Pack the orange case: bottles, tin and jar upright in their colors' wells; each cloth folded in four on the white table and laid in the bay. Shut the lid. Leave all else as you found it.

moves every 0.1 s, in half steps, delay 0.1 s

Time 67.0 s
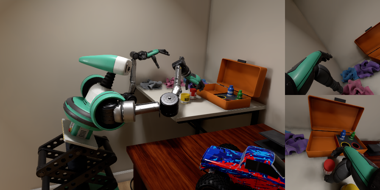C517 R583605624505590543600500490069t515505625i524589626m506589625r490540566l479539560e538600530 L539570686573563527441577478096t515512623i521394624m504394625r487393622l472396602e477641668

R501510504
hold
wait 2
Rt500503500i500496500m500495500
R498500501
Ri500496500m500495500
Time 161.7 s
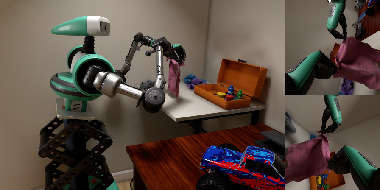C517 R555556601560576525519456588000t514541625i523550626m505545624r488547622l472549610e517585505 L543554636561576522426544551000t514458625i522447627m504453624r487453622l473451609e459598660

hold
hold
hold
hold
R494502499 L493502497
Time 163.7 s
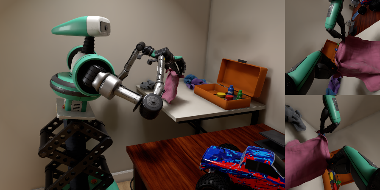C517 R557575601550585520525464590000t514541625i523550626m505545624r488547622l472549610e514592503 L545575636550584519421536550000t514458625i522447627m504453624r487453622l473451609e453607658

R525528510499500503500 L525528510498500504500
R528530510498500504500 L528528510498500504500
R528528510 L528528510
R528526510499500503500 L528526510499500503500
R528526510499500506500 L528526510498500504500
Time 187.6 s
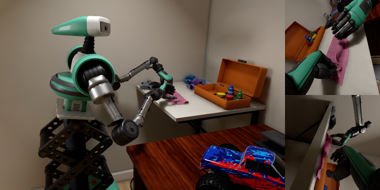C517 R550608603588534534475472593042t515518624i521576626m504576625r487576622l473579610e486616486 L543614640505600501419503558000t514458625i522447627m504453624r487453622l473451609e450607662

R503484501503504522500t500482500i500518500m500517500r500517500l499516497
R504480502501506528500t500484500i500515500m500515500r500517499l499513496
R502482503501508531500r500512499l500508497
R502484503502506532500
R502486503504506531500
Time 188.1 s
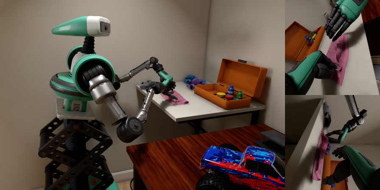C517 R550605603579553531487466593089t515495624i521599626m504599626r487598621l472599605e491615490 L543614640505600501419503558000t514458625i522447627m504453624r487453622l473451609e450607662

R502488503503508529500
R502492503500508529500
R503494505498510530500
R504496507497512528500
R504496507495512529500
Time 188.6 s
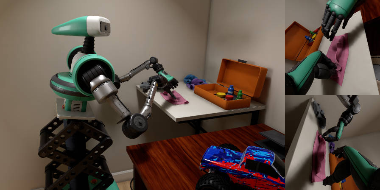C517 R550604604563573525504465593090t515494624i521599626m504599626r487599621l472599605e496613496 L543614640505600501419503558000t514458625i522447627m504453624r487453622l473451609e450607662

R504496507495510529500
R505496508497510528500
R507496510497512528500
R507496510497512528500
R507496510497512528500
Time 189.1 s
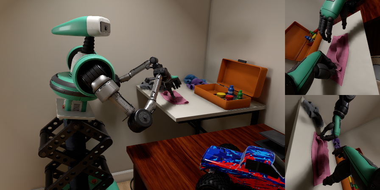C517 R551604606543589517522472594090t515494624i521599626m504599626r487599621l472599605e502611507 L543614640505600501419503558000t514458625i522447627m504453624r487453622l473451609e450607662

R507498510497512528500
R507500514495510529500
R507504517493510529500
R508510519491510527500
R506514520491510527500
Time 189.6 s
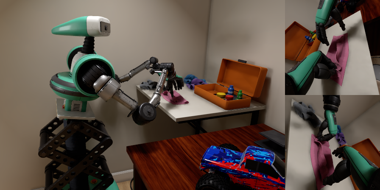C517 R552605610516598508538487592090t515494624i521599626m504599626r487599621l472599605e507606520 L543614640505600501419503558000t514458625i522447627m504453624r487453622l473451609e450607662

R503514519493508522500
R502512518495506518500
R503508512496504512500
R502504506497504507500
L499500498
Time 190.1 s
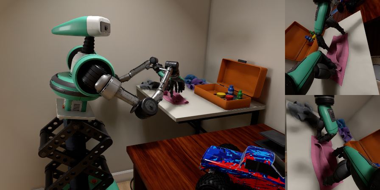C517 R553608614501600502544498590090t515494624i521599626m504599626r487599621l472599605e509603527 L543614640505600501419503558000t514458625i522447627m504453624r487453622l473451609e450607662

R500500500
R500500500500500500500
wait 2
R498504501
R498512504
R494518506
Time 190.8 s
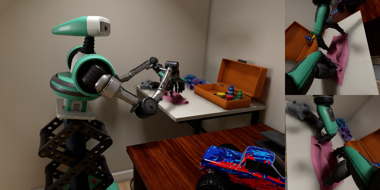C517 R552609614501600502544498590090t515494624i521599626m504599626r487599621l472599605e508603527 L543614640505600501419503558000t514458625i522447627m504453624r487453622l473451609e450607662

R490522507
R480524506
R472524501
R466514491498500501500
R463506484
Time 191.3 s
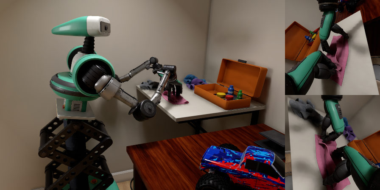C517 R548615615501600502544498590090t515494624i521599626m504599626r487599621l472599605e506608525 L543614640504600501419503558000t514458625i522447627m504453624r487453622l473451609e450607662

R463500476
R469500470
R477498465
R485500459
R491500458
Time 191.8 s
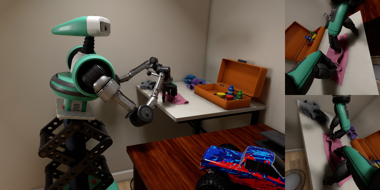C517 R540616609501600501544499590090t515494624i521599626m504599626r487599621l472599605e503611519 L543614640505600501419503558000t514458625i522447627m504453624r487453622l473451609e450607662

R498500456
R502498456
R508498457
R510500457
R513500458
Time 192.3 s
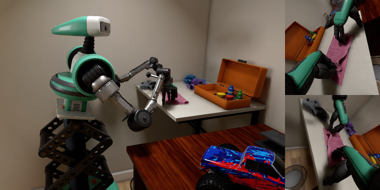C517 R540616597501600501544499590090t515494624i521599626m504599626r487599621l472599605e501612509 L543614640505600501419503558000t514458625i522447627m504453624r487453622l473451609e450607662

R513500458
R513498458
R512498456
R514498455
R512498456
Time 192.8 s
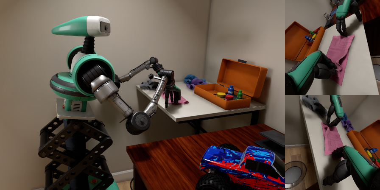C517 R544616584501600501544499590090t515494624i521599626m504599626r487599621l472599605e499612499 L543614640505600501419503558000t514458625i522447627m504453624r487453622l473451609e450607662

R511498459
R510490465
R507482471
R503478479
R503474486
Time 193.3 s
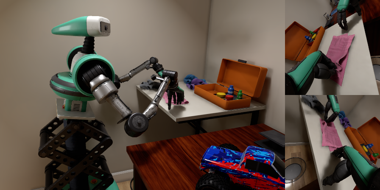C517 R547613575501600501544499590090t515494624i521599626m504599626r487599621l472599605e498610493 L543614640505600501419503558000t514458625i522447627m504453624r487453622l473451609e450607662

R502478492
R501484494
hold
R500496500
hold
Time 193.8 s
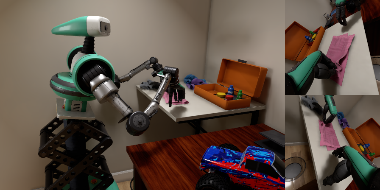C517 R547609573501600501544499590090t515494624i521599626m504599626r487599621l472599605e499609493 L543614640505600501419503558000t514458625i522447627m504453624r487453622l473451609e450607662

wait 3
Ri500501500r500499500
R498498504502498499500t500506500i500495500m500494500r500493500l500495502
R495498510501494497500t500512500i500489500m500489500r500487500l500490504
R493496519499492496500t500511500m500489500r500487500
R492494524498490494500t500510500i500491500m500488500r500487500l500492502
